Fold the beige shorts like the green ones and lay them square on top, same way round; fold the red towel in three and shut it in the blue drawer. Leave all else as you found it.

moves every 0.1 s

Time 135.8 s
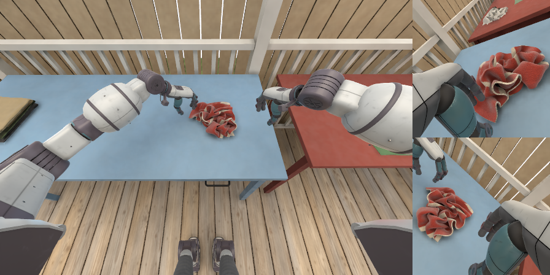C558 R564630358500600500469500595060t521518653i530598654m506598655e662571260 L476658392504600502418505443049t521477653i530407655m506407654e377608293 E500558

L510523504e510507502
L504512502
hold
hold
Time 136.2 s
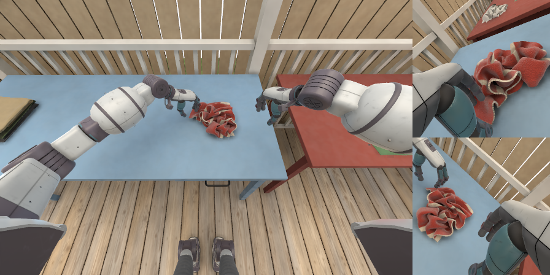C558 R564630358500600500469500595060t521518653i530598654m506598655e662571260 L477663394504600503418505443049t521477653i530407655m506407654e380610294 E500558

hold
L500502500500499500500
L499505501500497500500
L499508501500495500500
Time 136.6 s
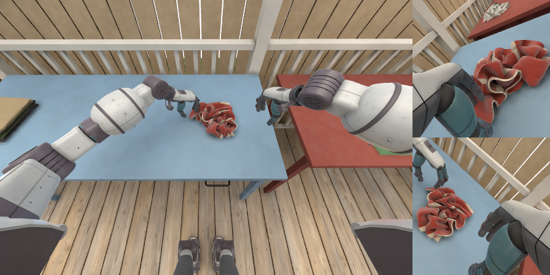C558 R564630358500600500469500595060t521518653i530598654m506598655e662571260 L477664394504600503420505441049t521477653i530407655m506407654e380611293 E500558

L499510500500493500500
L499512500500493501500
L498512500500493501500
L498512501500492501500
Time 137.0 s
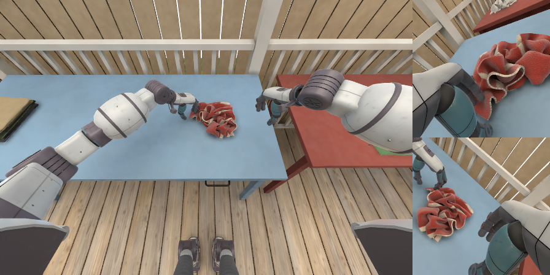C558 R564630358500600500469500595060t521518653i530598654m506598655e662571260 L476669394503600503426504433049t521477653i530407655m506407654e380613291 E500558

L498512500500492500500
L499509500500494500500
L499507500500496501500
hold
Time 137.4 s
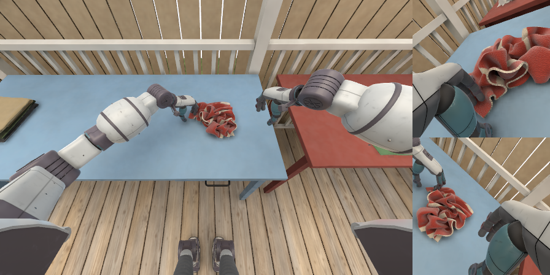C558 R565630358500600500469500595060t521518653i530598654m506598655e662571260 L476672394502600503431504427049t521477653i530407654m506407654e381616290 E500558

L500502500
hold
hold
L500502500501500498500t500498500i500501500m500502500
L501503501503500497500t500495500i500505500m500505500
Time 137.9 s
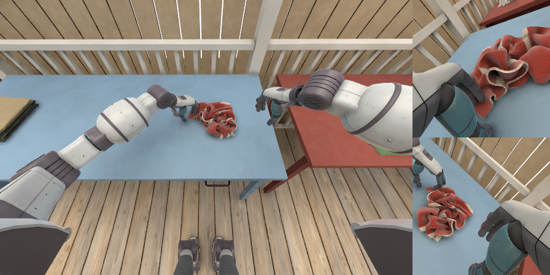C558 R564630358500600500469500595060t521518653i530598654m506598655e662571261 L476672394504600504432505427049t521477653i530408654m506408654e381616289 E500558

L501503501t500495500
L502504502i500505500m500505500
L503504503501500499500t500495500i500505500m500505500
L503504504502500498500t500495500i500505500m500505500
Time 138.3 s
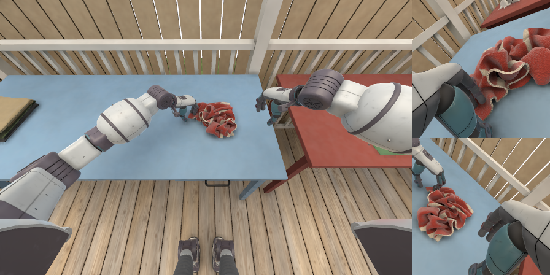C558 R564630358500600500469500595060t521518653i530598654m506598655e662571261 L477672395505600505432507427041t521476653i530414655m506414654e382617289 E500558

L502504503t500494500i500505500m500505500
L502504503i500505500m500505500
L502505503502500498500t500493500i500505500m500505500
L503505503t500493500i500505500m500505500
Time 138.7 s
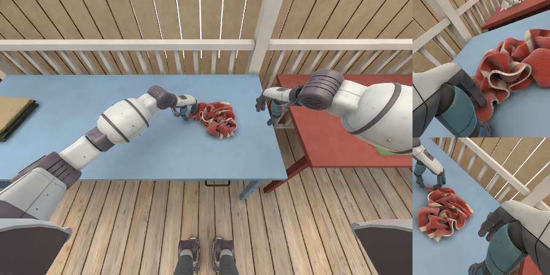C558 R564630358500600500469500595060t521518653i530598654m506598655e662571261 L478672396506600507432509427033t521474654i530421655m506421654e382617289 E500558

L503505503502500498500t500492500i500505500m500505500
L503505503t500492499i500505500m500505500
L502505503502500498500t501491499i500505500m500505500
L503505503t501491499i500505500m500505500
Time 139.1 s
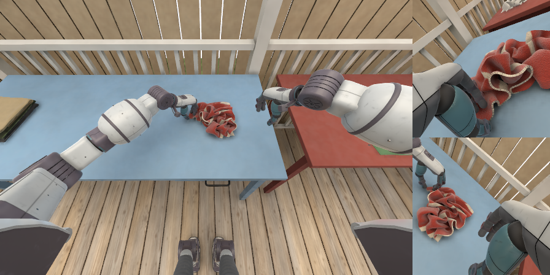C558 R565630358500600500469500595060t521518653i530598654m506598655e662571261 L478672397507599508432511427021t521468653i530426655m506427654e382617289 E500558

L503505503502500498500i500505500m500505500
L503504503t500494500i500505500m500505500
L502504502t500495500i500505500m500505500
L502504503502500499500t500494500i500506500m500505500
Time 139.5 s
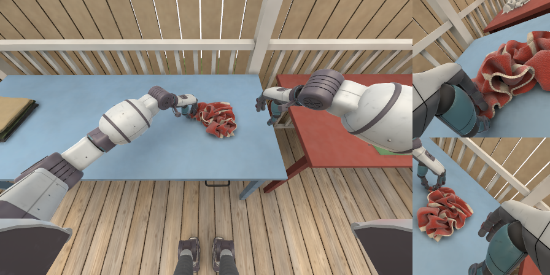C558 R565630358500600500469500595060t521518653i530598654m506598655e662571261 L479672398508599509432512428010t521463653i530432655m506433655e383618289 E500558

L502504502t500494500i500506500m500505500
L501504501501500499500t500494500i500506499m500505500
Lt500493500i500505499m500505500
Lt500493500
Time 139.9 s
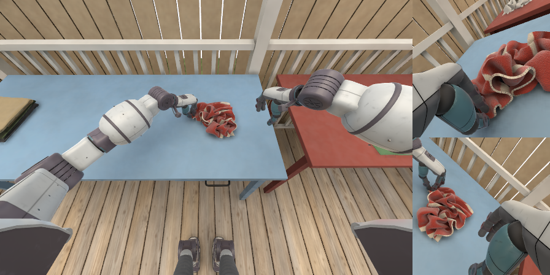C558 R565630358500600500469500595060t521518653i530598654m506598655e662571261 L480672398509599510432513428000t521458654i530437655m506438655e383618289 E500558

Lt500492499
Lt500491499
Lt501483495i499510496m500505497
Lt503470489i499519492m501510495
Lt505460481i498526487m501513492
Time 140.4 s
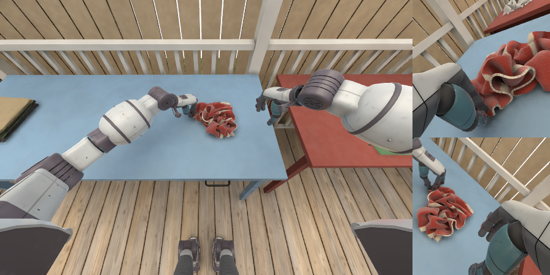C558 R565630358500600500469500595060t521518653i530598654m506598655e662571261 L480672398509599510432514428000t520455654i526438655m506440655e383618289 E500558

Lt505461482
hold
Lm504511494
Lt506469485i498524488
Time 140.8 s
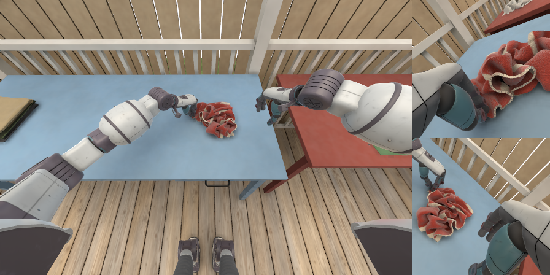C558 R564630358500600500469500595060t521518653i530598654m506598655e662571260 L480672398509599510432514428000t520448652i530439654m507443652e383618288 E500558

hold
hold
L500497499
L500490499499500501500
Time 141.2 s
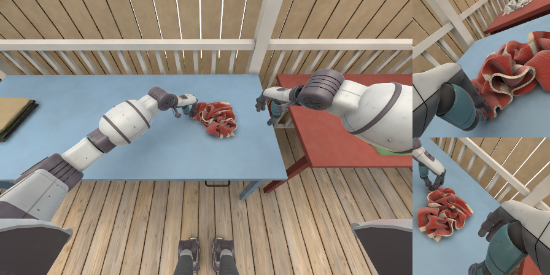C558 R564630358500600500469500595060t521518653i530598654m506598655e662571260 L480671398509599510432514428000t522449652i531439655m510443653e383618288 E500558

L499481499498500502500
L498475499498500502500
L496473497498500502500
L495473496498500501500
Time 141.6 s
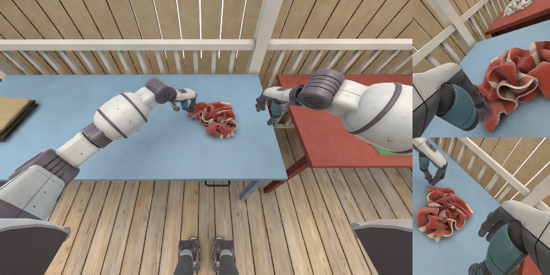C558 R564630358500600500469500595060t521518653i530598654m506598655e662571260 L478661397506599508432510427000t522449652i531439655m510443653e381615290 E500558

L494473496498500501500
L493474495498500502500t502481493i498511494m497500498
L493474494498500502500
L492475494498500501500t502479492i499513493m497501498e489486504
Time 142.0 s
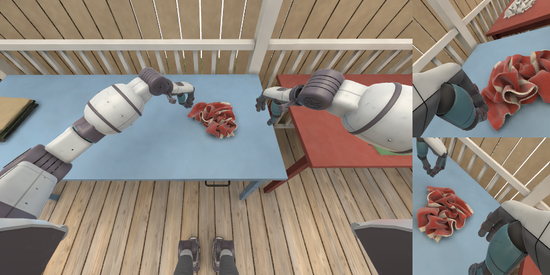C558 R564630358500600500469500595060t521518653i530598654m506598655e662571260 L476650394504600506432507427000t521447652i529436655m507441652e378610292 E500558

L492480495498500501500t504477489i500517491m499503497
L494485496t503484493i500514494m499502499
L497493497t501492496i498508497m500499500
Lt500500499i496501500m500497502
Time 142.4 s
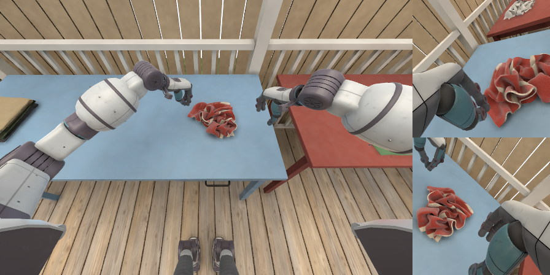C558 R565630358500600500469500595060t521518653i530598654m506598655e662571260 L473645393504600504432506427000t521446651i533436654m505440652e374607292 E500558

Lt499505500i498499500m500495502
Lm499496502
Lt500504500i500499500
L501502500499499500500t500509502i500492502m499491502
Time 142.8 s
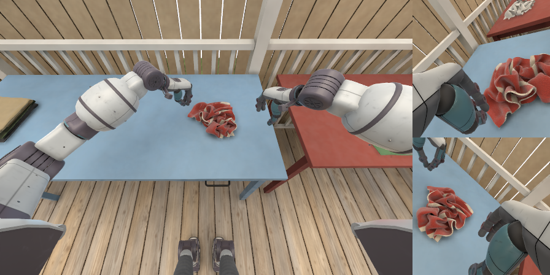C558 R564630358500600500469500595060t521518653i530598654m506598655e662571260 L473645393504600504432506427000t520451651i531435655m505436654e374607292 E500558

L502504500500496500500t500521502i501481502m500484501
L503507500500493500500t500528501i500473501m500470501
L504509499500491500500t501523500i499479500m501477499
L505510499500489500500t501513500i499485499m501484499
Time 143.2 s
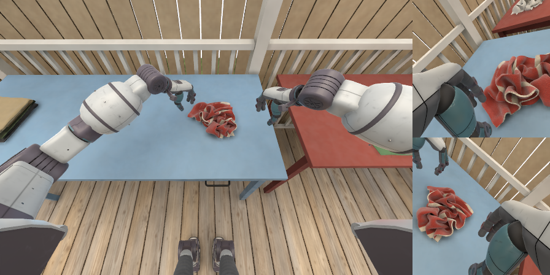C558 R564630358500600500469500595060t521518653i530598654m506598655e662571260 L475648393504600504440505420049t520478653i531409656m505408655e376609291 E500558

L506511500500488500500t501504500i499493499m501495499
L506512500500487500500i499497499
L506513499501487501500
L506513499501487501500
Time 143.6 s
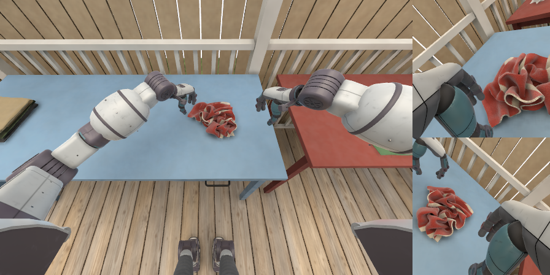C558 R564630358500600500469500595060t521518653i530598654m506598655e662571260 L477653393503600505455506411054t521480653i530405655m506405654e380615290 E500558

L507513499501488500500t501499501i500501500
L506511500500488500500
L507512499500488500500
L505511499501488501500
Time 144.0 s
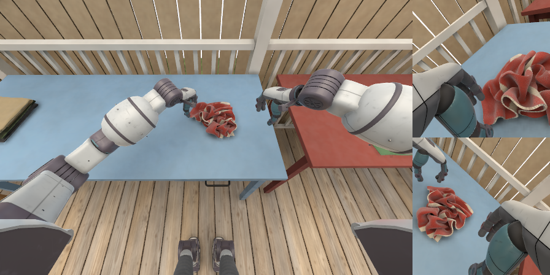C558 R565630358500600500469500595060t521518653i530598654m506598655e662571260 L480658392502600505472506404053t521479654i530406655m506405654e386621288 E500558

L505510499501489500500
L504507499500492500500
L503505500500495500500
hold
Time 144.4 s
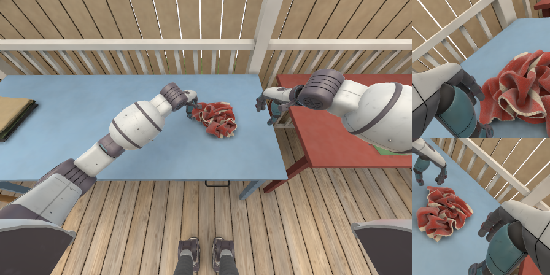C558 R564630358500600500469500595060t521518653i530598654m506598655e662571260 L481660392502600506482506402053t521479654i530406655m506405654e391625287 E500558

L500503500500499501500
L500505500
L500509500
L500514500e499501497
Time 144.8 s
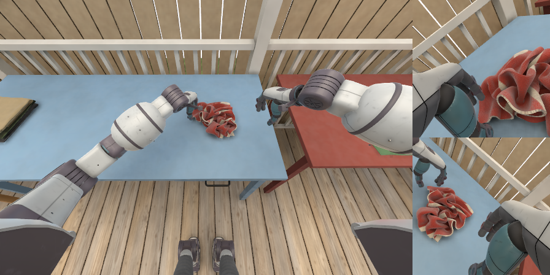C558 R564630358500600500469500595060t521518653i530598654m506598655e662571260 L481663392501600506482506402053t521479654i530406655m506405654e391626286 E500558

L500517500
L500518500
L500519499
L500515500
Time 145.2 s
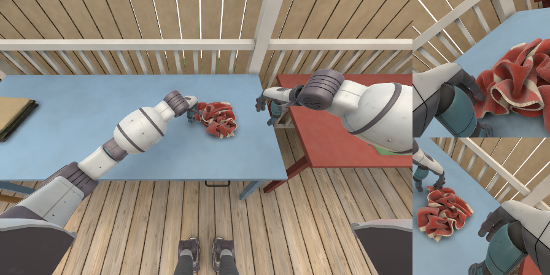C558 R564630358500600500469500595060t521518653i530598654m506598655e662571260 L481671392501600506482506402053t522479654i530406655m506405654e392627285 E500558

L500511500
L500506500
hold
hold
L500503500
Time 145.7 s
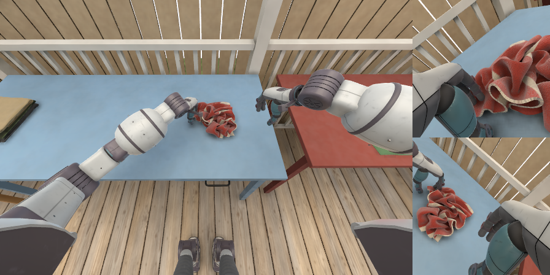C558 R564630358500600500469500595060t521518653i530598654m506598655e662571261 L481672393501600506482506402053t521478654i530406655m506405654e392628284 E500558

L501503500501499500500t500498500i500503500m500502500
L502503501501495500500t500495500i500506500m500505500
L503503502501491500500
L504503503501489500500t501494500i500506500m500505500
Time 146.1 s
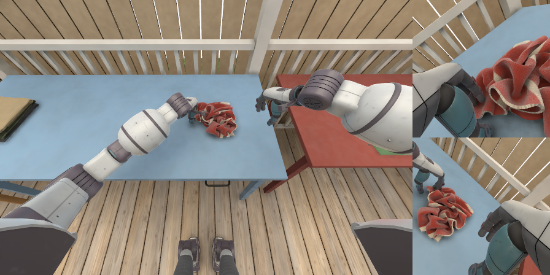C558 R565630358500600500469500595060t521518653i530598654m506598655e662571261 L482672393501600506490506401046t520477654i530411655m506409654e395629284 E500558

L504503503501490500500t502495500i500506500m500505500
L503503504501493500500t502494500i500506500m500505500
L501503504t502495500i500506500m500505500
L500503504501500500500t502494500i500506500m500505500
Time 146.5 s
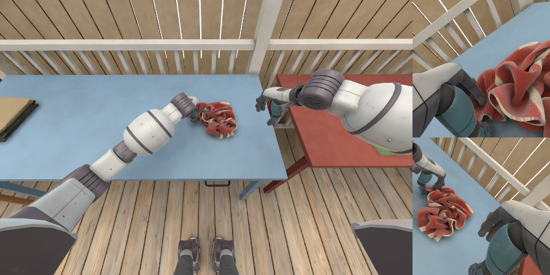C558 R564630358500600500469500595060t521518653i530598654m506598655e662571261 L482672394500600506498506400037t520474654i530418655m506415654e399631285 E500558

L500503504502501500500t502493500i500506500m500505500
L499502504t502493500i500507500m500505500
L499503504502500500500t501492499i500507499m500505500
L499503504502500500500t501492499i500507499m500505500
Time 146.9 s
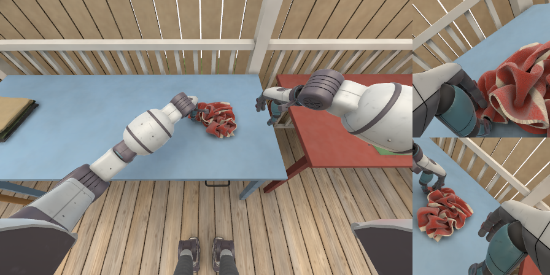C558 R564630358500600500469500595060t521518653i530598654m506598655e662571261 L482672396500600508497508400024t521468654i530426655m506421654e399631285 E500558

L500503504502501500500i500506500m500505500
L500502504502501500500t500495500m500505500
L499502504502501500500t500495500i500505500m500505500
L499502503502501500500t500495500i500506500m500505500
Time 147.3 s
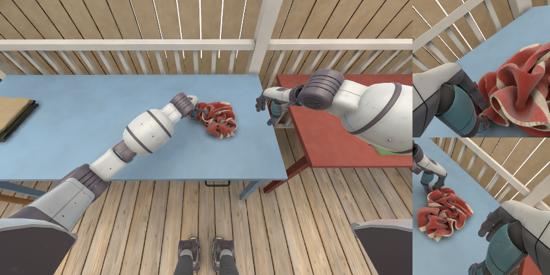C558 R564630358500600500469500595060t521518653i530598654m506598655e662571261 L482672397501600510495510401013t522463653i530432655m506427655e399631285 E500558

L499502503502501500500t500494500i500506500m500505500
L500502504502500500500t500494500i500506499m500505500
L500502504502500500500t500494500i500505499m500505500
Lt500494500m500505500
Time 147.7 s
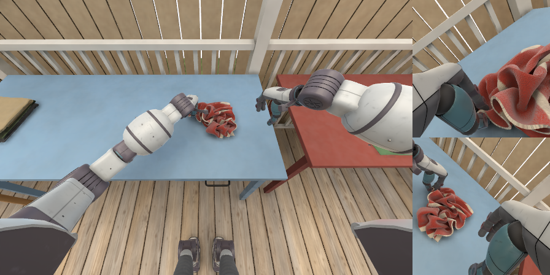C558 R564630358500600500469500595060t521518653i530598654m506598655e662571261 L482672398501599512495512401003t522459654i530437655m506434655e399631285 E500558

Lt500493499m500505500
Lt500492499m500505500
Lt500495499m500501500
Lt501482495i499511496m500504498
Lt503469488i498520491m501508495
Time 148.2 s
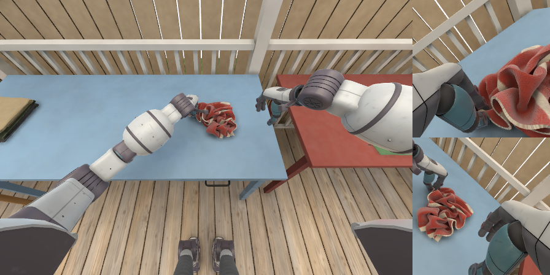C558 R565630358500600500469500595060t521518653i530598654m506598655e662571261 L482672398501599512495512401000t521457654i530437655m506438655e399631285 E500558

Lt505460482i498527487m501512493
hold
hold
Lt505462483
hold
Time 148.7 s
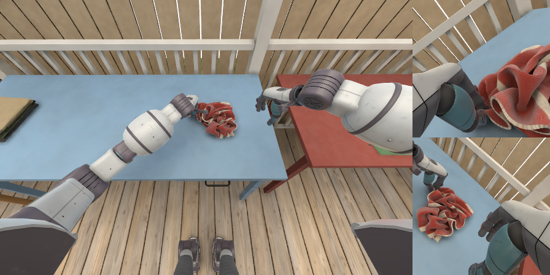C558 R564630358500600500469500595060t521518653i530598654m506598655e662571260 L482672398501599512495512401000t520454654i530437655m505439654e399631285 E500558

L499499500
L498494500e495496503
L498487500500501499500
L498481499499501498500
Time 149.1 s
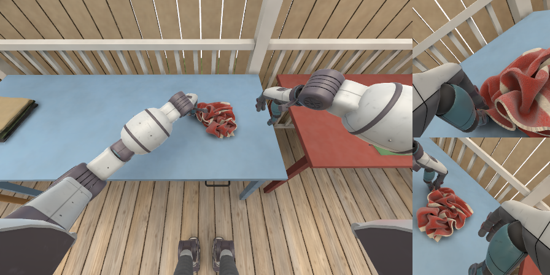C558 R565630358500600500469500595060t521518653i530598654m506598655e662571260 L482669398502599512494512401000t520454654i530437655m505439654e397630285 E500558

L497476498499501497500
L495471498499501497500
L493467497499502497500
L491464495498502496500
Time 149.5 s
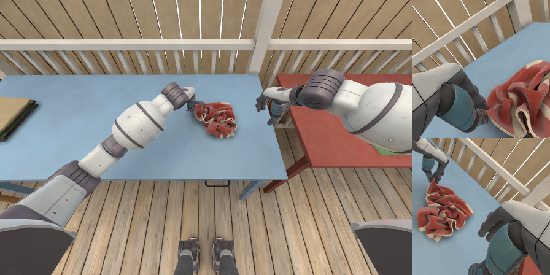C558 R564630358500600500469500595060t521518653i530598654m506598655e662571260 L480656397506599511492511401000t520454654i530437655m505439654e393627286 E500558

L487461493499502495500e479485502
L483461491499502495500
L479462491499502495500
L477462490499502495500
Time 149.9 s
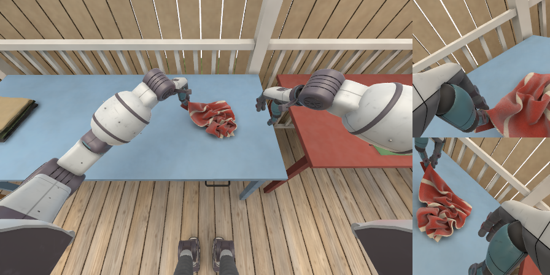C558 R565630358500600500469500595060t521518653i530598654m506598655e662571260 L473640393513599510491511401000t520454654i530437655m505439653e384621286 E500558

L476463488499503495500
L474464487499503495500
L473464487499502495500
L472464487499502495500
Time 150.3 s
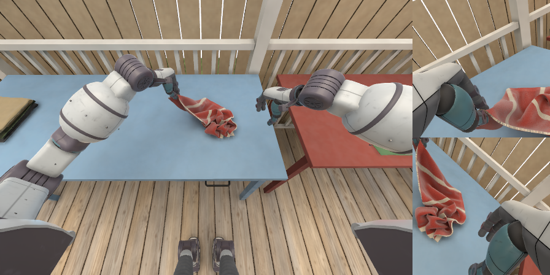C558 R565630358500600500469500595060t521518653i530598654m506598655e662571260 L463625388520598508488511401000t520454654i530437655m505439653e373614281 E500558

L473465487498502495500
L473464487498502495500e472477488
L475464488499502495500e473476488
L476463488500502495500
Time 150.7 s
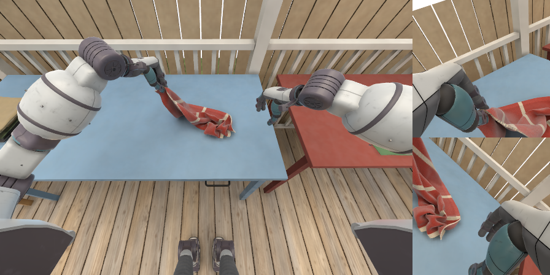C558 R565630358500600500469500595060t521518653i530598654m506598655e662571260 L453610382527596507486511402000t520454654i530437655m505439653e361605277 E500558

L478463488500502495500
L478462487501502496500
L478463487501501496500
L478464487500501496500
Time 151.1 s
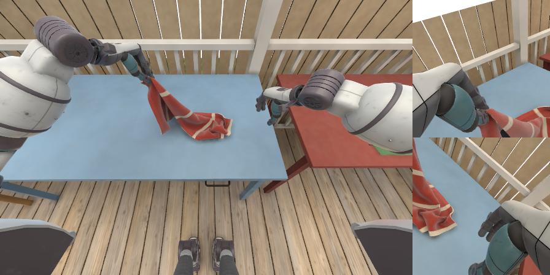C558 R564630358500600500469500595060t521518653i530598654m506598655e662571260 L444594377533594508485513402000t520454654i530437655m505439653e353597271 E500558

L478463487500501496500
L478462487500502496500
L478463487501502496500
L479464487501501496500
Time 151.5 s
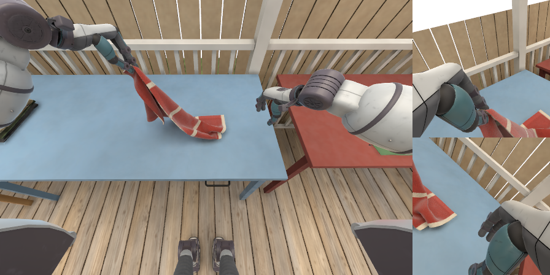C558 R564630358500600500469500595060t521518653i530598654m506598655e662571260 L435579372538592508483515403000t520454654i530437655m505439653e345588265 E500558

L480466488500501496500
L482468489500501496500
L485473490500501497500
L488478492500501497500
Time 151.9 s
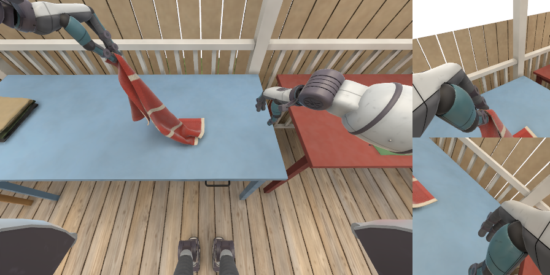C558 R565630358500600500469500595060t521518653i530598654m506598655e662571260 L429566367542590508483517403000t520454654i530437655m505439653e340581260 E500558

L490483494500501498500
L492487495
L495491497500500499500m502510495
hold
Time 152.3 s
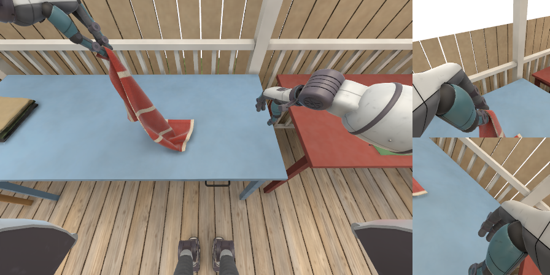C558 R565630358500600500469500595060t521518653i530598654m506598655e662571260 L426561366544589508483517403000t520454654i530438655m505439653e338578257 E500558

hold
L500500500
hold
hold
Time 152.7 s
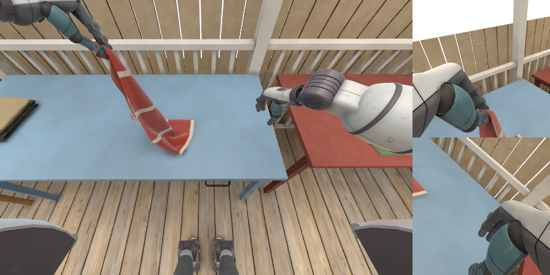C558 R564630358500600500469500595060t521518653i530598654m506598655e662571260 L426561366544589508483517403000t520454654i530438655m505439654e338578257 E500558

hold
hold
hold
hold
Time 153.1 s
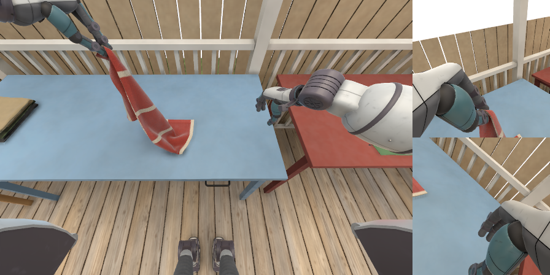C558 R564630358500600500469500595060t521518653i530598654m506598655e662571260 L426561366544589508483517403000t520454654i530438655m505439654e338578257 E500558

hold
hold
hold
hold
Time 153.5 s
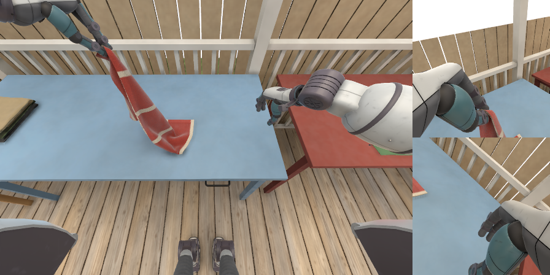C558 R564630358500600500469500595060t521518653i530598654m506598655e662571260 L426561366544589508483517403000t520454654i530438655m505439654e338578257 E500558

hold
hold
hold
hold
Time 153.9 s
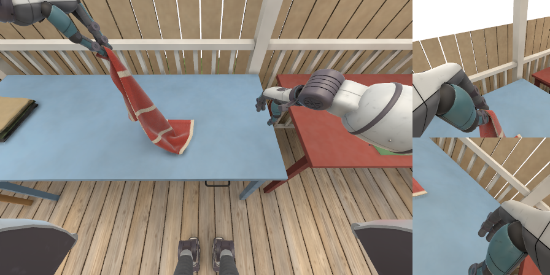C558 R564630358500600500469500595060t521518653i530598654m506598655e662571260 L426561366544589508483517403000t520454654i530438655m505439654e338578257 E500558

hold
hold
hold
hold
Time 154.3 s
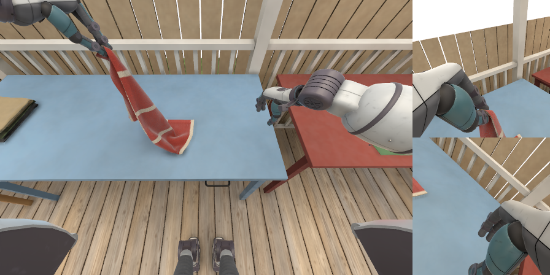C558 R564630358500600500469500595060t521518653i530598654m506598655e662571260 L426561366544589508483517403000t520454654i530438655m505439654e338578257 E500558

hold
hold
hold
hold
L502494501501498500500
